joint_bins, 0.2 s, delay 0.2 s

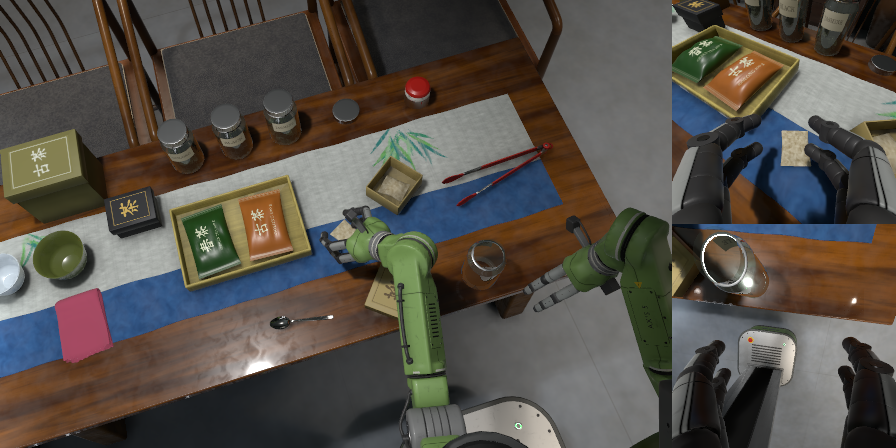R joints -4 -56 85 92 117 157 -159, 353 -156 172, 7 9 -99, 14 -99 -8, 126, tips 18 -74 147, 18 74 147, -18 74 147, -18 -74 147. L joints -12 -5 28 80 125 81 -68, 625 212 81, 64 38 -67, 51 -86 0, 52, tips 18 34 146, 18 -33 147, -18 -33 147, -18 33 147. Torso joints 686. Camera 139 299 1275, 39 -6 -92, -29 -96 -6

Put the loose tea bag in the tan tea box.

128 128 128 128 128 128 128 255 128 128 128 128 128 128 128 128 128 128 128 128 128 129 128 127 128 127 129 105 128 128 128 128 128 128 128 128 128 128 128 128 128
